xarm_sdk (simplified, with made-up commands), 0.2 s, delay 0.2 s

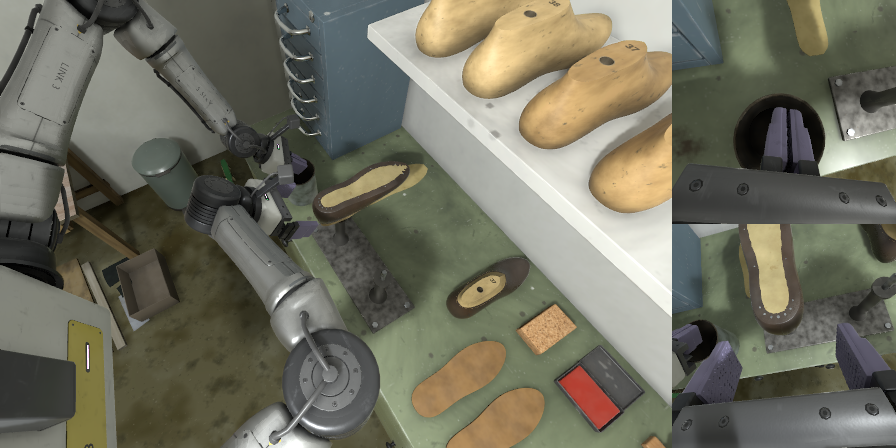R 434 227 1095, 75 8 -65, 11 -99 0, 94. L 487 427 974, 67 -13 -73, -19 -98 0, 2. Base. Camera 398 -128 1645, 15 46 -87, 93 -36 -3
right.set_servo_cartesian([434.3, 226.7, 1095.2, 179.6, -49.3, 6.6])
right.set_gripper_position(848)
left.set_servo_cartesian([487.4, 427.2, 974.4, -180.0, -43.0, -11.2])
left.set_gripper_position(15)
base.move(0.0, 0.0, 0.0)

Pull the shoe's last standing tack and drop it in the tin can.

left.set_gripper_position(214)
base.move(0.0, -0.1, 0.0)
